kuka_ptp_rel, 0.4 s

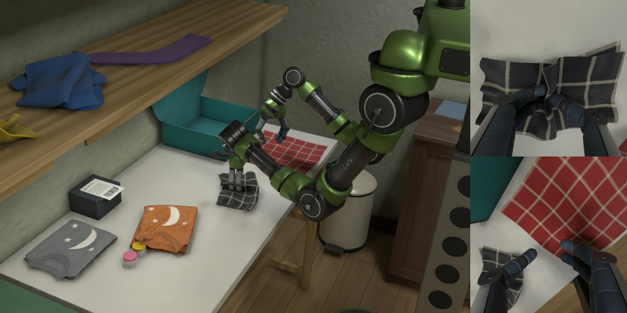R joints 6 13 111 30 -96 140, 557 -212 102, 0 0 -100, -70 -71 0, 36, tips 0 -27 145, 12 26 147, -12 26 147. L joints -18 20 87 32 -84 126, 577 5 15, -1 2 -100, 27 -96 -2, 0, tips 0 8 141, 12 -9 144, -12 -9 144. Torso joints 557. Base. Camera -133 1438 1040, 39 -78 -49, -89 -46 3

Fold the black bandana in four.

R: GRIP(35.9)
L: PTP_REL {A1 -0.05, A2 0.62, A3 2.17, A4 -0.14, A5 -2.34, A6 1.51}
L: SET_thumb({thumb_x 0.0, thumb_y -1.9, thumb_z -1.3})
L: SET_index({index_x 0.0, index_y 1.2, index_z -0.5})
L: SET_middle({middle_x 0.0, middle_y 1.2, middle_z -0.5})
